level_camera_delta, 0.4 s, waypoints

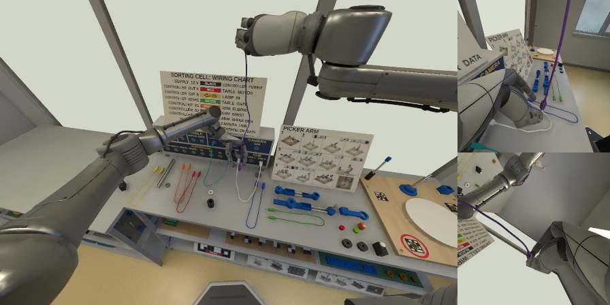R 38 61 477, -40 2 91, -92 0 -40, 0, tips 17 40 135, 17 62 136, 7 49 68, -11 46 60. L 44 519 465, 15 76 -63, -97 -1 -24, 17, tips 15 -27 134, 16 -74 136, 7 -47 80, -11 -43 71. Base. Camera 1500, 0 70 72, 100 0 0

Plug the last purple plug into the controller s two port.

R501500500t504516495i503482493r500501500 L501500499500500500501t500500500i500501500m500500500r500499499 B500500500
